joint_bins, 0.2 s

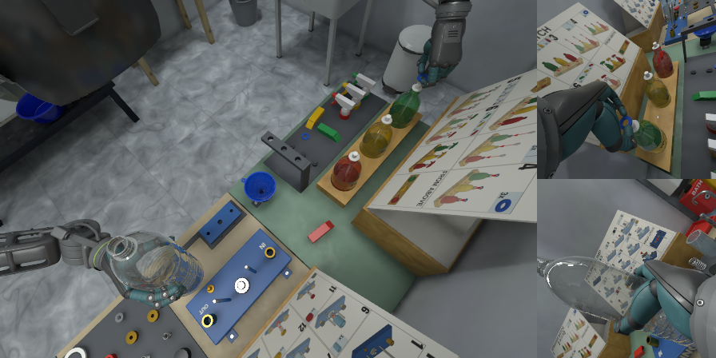R joints 78 74 -123 126 -65 -51 -129, 498 -197 239, 52 85 9, 85 -52 -7, 74, tips 12 3 124, 21 92 125, 4 92 125, -13 95 122. L joints 63 60 -55 52 106 -75 -66, 608 527 188, 0 0 -100, -65 76 0, 12, tips 17 -26 107, 18 -61 109, 6 -45 65, -10 -42 57. Torso joints 384. Base. Camera 697 -78 710, -34 24 -91, 73 68 -9

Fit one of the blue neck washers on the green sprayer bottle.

128 128 128 128 128 128 128 156 128 128 128 128 128 128 128 128 128 128 128 128 128 126 129 125 129 127 126 0 128 128 128 128 128 128 128 128 128 128 128 128 128 128 128 128
